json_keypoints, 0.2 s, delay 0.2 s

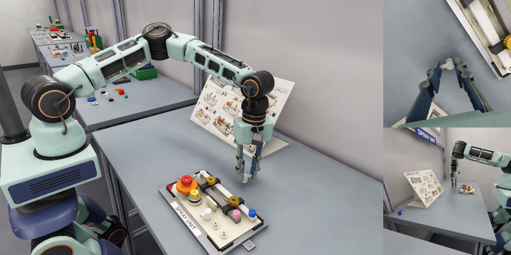R 486 -300 44, 0 0 -100, -92 39 0, 29. Base. Camera 15 -713 525, 48 74 -47, 84 -55 -1
{"arm": {"points": [485.8, -300.1, 164.4, 508.3, -310.1, 44.3, 462.9, -290.8, 44.4]}, "base": [0.0, 0.0, 0.000]}

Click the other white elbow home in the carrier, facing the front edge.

{"arm": {"points": [485.6, -299.9, 185.6, 494.6, -304.1, 65.6, 476.2, -296.3, 65.6]}}
